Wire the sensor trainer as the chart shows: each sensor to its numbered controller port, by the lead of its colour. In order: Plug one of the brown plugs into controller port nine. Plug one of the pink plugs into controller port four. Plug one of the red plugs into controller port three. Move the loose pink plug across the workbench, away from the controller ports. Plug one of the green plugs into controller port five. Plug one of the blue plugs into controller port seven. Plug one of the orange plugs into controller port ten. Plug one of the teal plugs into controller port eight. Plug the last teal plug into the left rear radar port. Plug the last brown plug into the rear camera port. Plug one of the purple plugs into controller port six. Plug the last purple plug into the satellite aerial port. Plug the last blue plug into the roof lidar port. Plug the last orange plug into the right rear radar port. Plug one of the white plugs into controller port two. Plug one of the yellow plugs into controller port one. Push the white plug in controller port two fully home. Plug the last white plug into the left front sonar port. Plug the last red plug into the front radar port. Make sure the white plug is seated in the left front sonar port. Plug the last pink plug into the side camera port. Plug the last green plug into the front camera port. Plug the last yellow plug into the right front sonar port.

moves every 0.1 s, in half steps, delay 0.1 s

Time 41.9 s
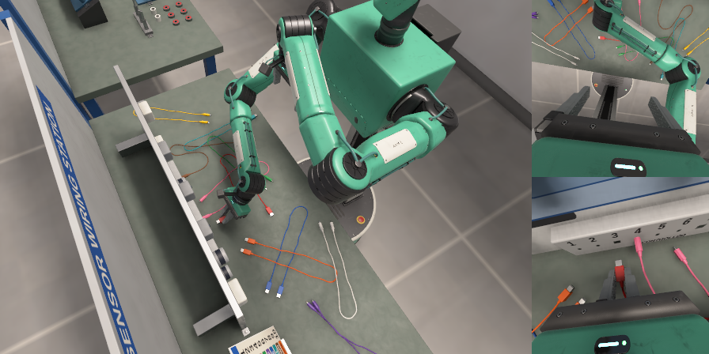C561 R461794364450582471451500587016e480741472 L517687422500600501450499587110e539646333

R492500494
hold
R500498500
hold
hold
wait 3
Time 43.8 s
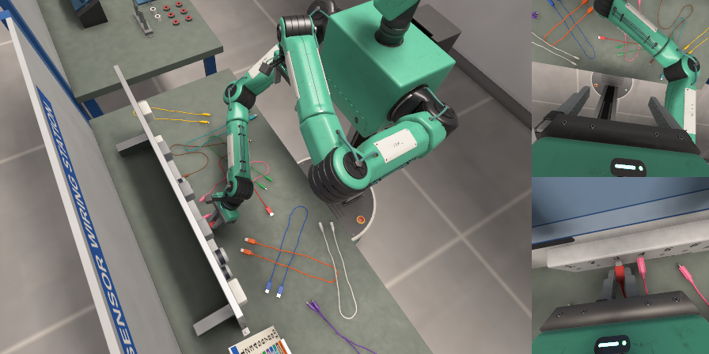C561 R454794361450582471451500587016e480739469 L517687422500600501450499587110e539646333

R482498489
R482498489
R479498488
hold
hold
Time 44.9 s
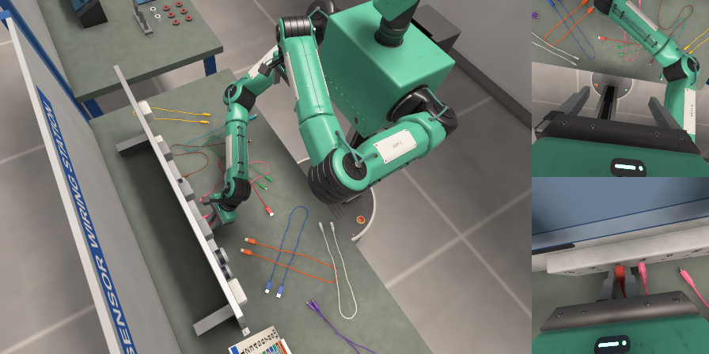C561 R452794360450582471450500587016e480739468 L517687422501600501450499587110e539646333

hold
R503498501
R502498499500500500512
hold
hold
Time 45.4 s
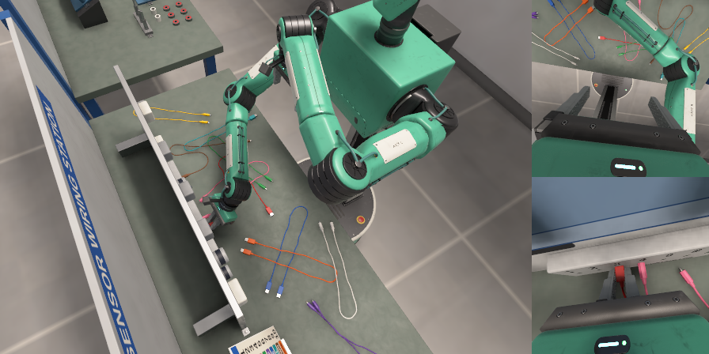C561 R452794360450582471450500587028e480739468 L517687422500600501450499587110e539646333

R501498502
R501496502
R506492504e494492500
R513484508
R527472518
R539462529
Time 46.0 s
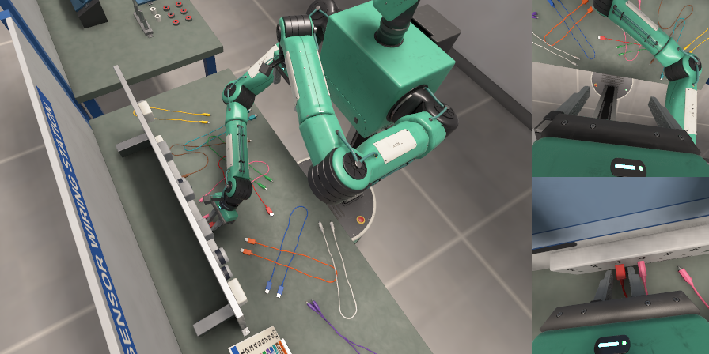C561 R454792361450581471450500587028e478738470 L517687422500600501450499587110e539646333

R535454543500498500500
R522454554501494497497
R495468561504488494500
R468488568506480492500e465474573
R446516571509474489500e464470582
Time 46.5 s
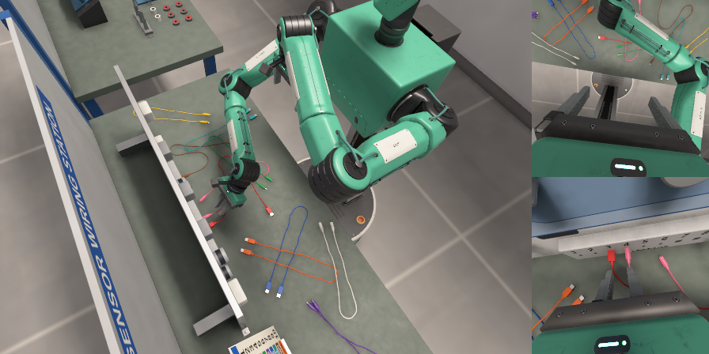C561 R459782374454583469444500583025e472735486 L517687422500600501450499587110e539646333

R436538572511470488500e474474578
R439544565509470489500e482478565
R449538555508474491500
R467528539506480494500
R480518523505488496500
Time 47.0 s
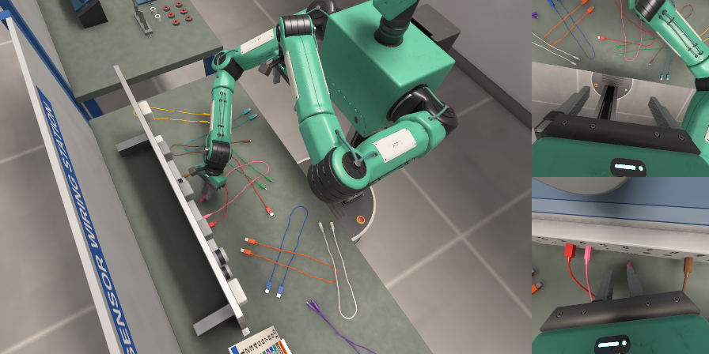C561 R443792392471590466425500566025e467730502 L517687422500600501450499587110e539646333

R491508511
hold
hold
hold
hold
R504512499500498500500
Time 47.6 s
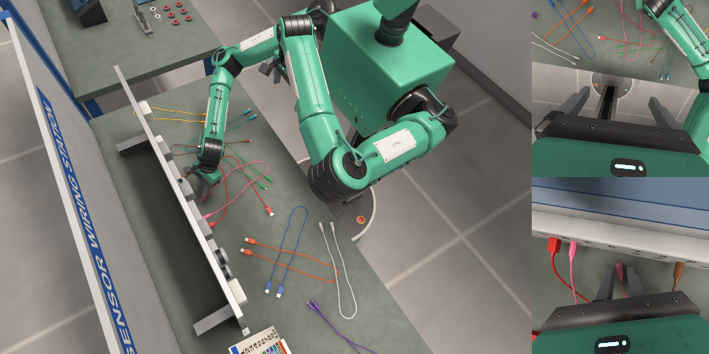C561 R441794394473591467423500563025e467730503 L517687422500600501450499587110e539646333

R505528496
R505538496
R503540495
R501532496
R501520496
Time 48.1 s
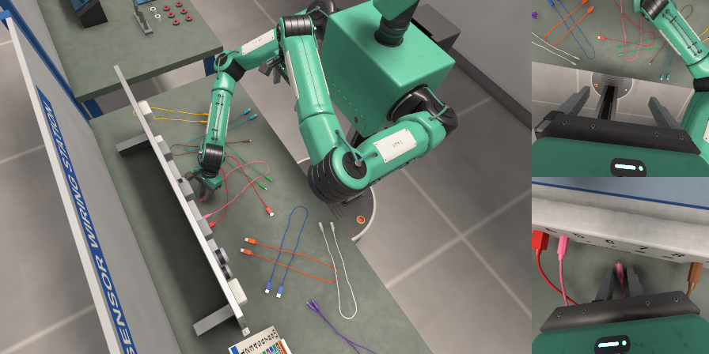C561 R442804393474591467422500563025e470734500 L517687422500600501450499587110e539646333

hold
R502500499
R500498500500500500475
hold
hold
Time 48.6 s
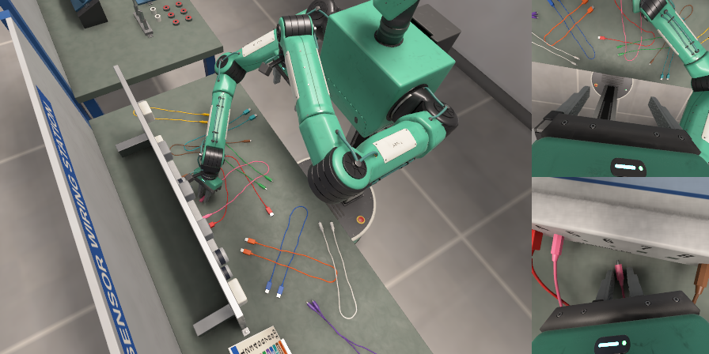C561 R441805393474591467422500563012e470734500 L517687422500600501450499587110e539646333

hold
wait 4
R509492503
R516484509
R527476518
R538470525e494490527
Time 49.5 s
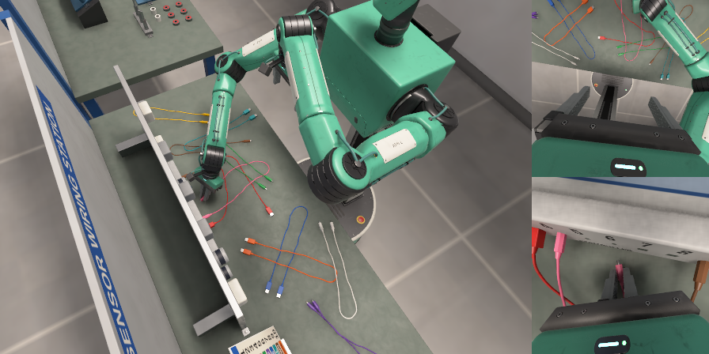C561 R443803394474591467422501563011e470734503 L517687422500600501450499587110e539646333

R552466535
R563466549500504500500
R575476561502508499500
R583486571502514499500e515508558
R590492580500522500500e522514560
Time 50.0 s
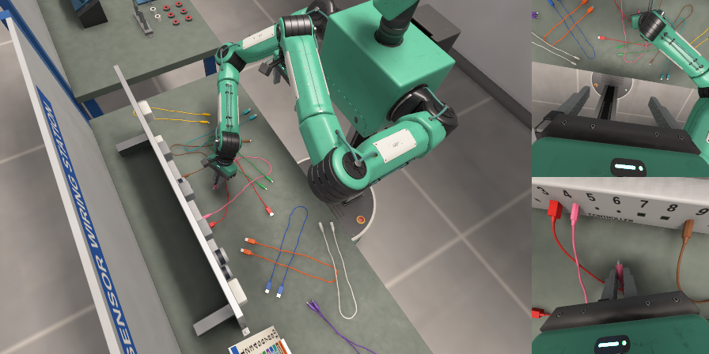C561 R460795407472591468425500566011e471734517 L517687422500600501450499587110e539646333

R596496584500528500500e530522558
R598500585502534499500e536528551
R596500586502538499500e540530544
R596500586502540499500e543532540
R596500586500540500500e548534537
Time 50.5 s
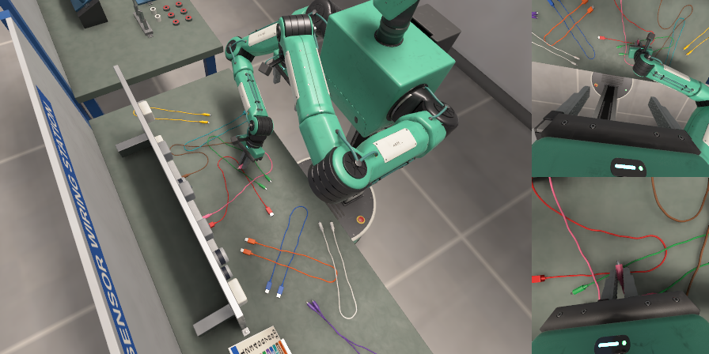C561 R486795430464591478448500585011e482741532 L517687422500600501450499587110e539646333

R590502580500538500500e549534532
R579508573502534499500e547532528
R558518554502526499500e539524521
R537526534503518501500
R516532516
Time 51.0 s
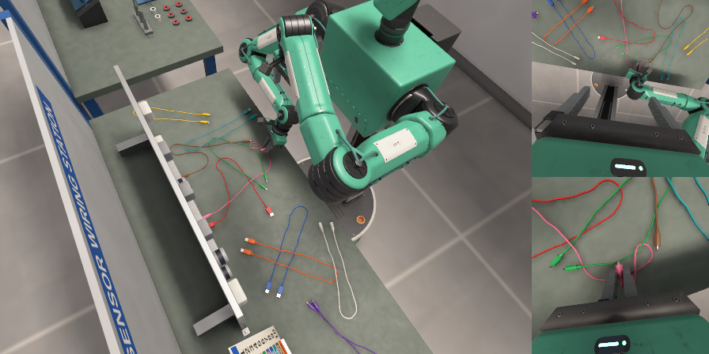C561 R506798449459591490477500597011e493748539 L517687423500600501450499587110e539646333

R502534506500502500500
R498526501
R497514499
R499504498
R502500499500500500532
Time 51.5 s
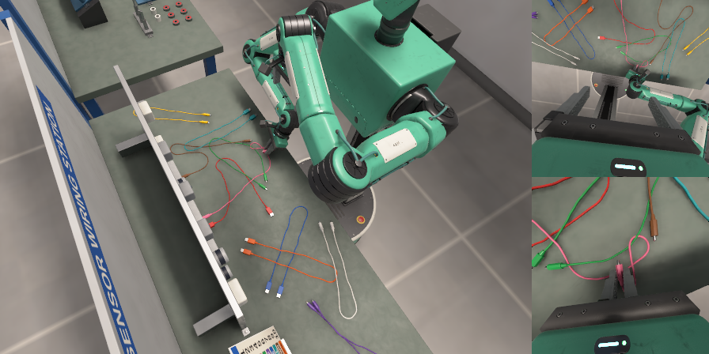C561 R506804450459591491478500598011e495749540 L517687422500600501450499587110e539646333

hold
hold
hold
hold
hold
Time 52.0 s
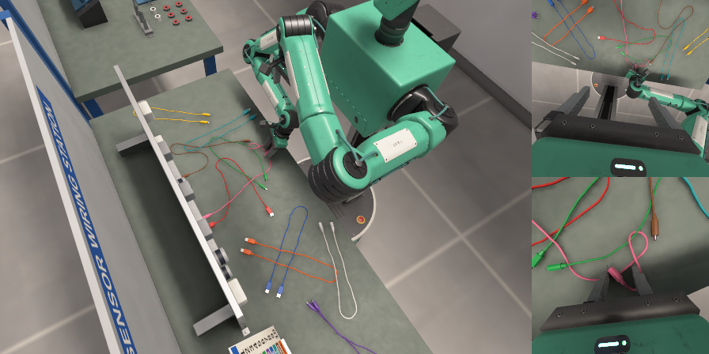C561 R506804450459591491478500598043e495749540 L517687422500600501450499587110e539646333

R502496499
R506480500
R511462503
R513454502e492496494
R511458503e489496491
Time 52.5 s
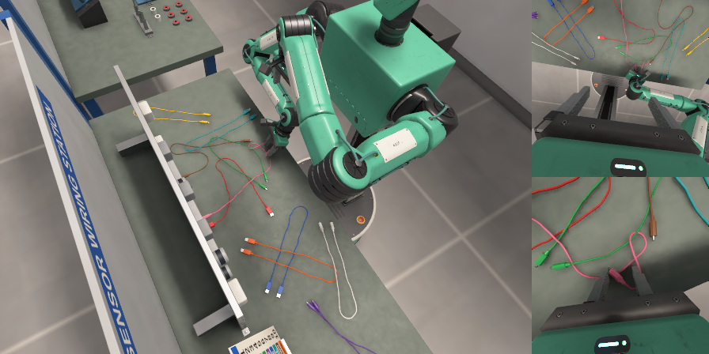C561 R507798450459591490478500598043e494748540 L517687422500600501450499587110e539646333

R509474501e494498494
hold
hold
hold
hold
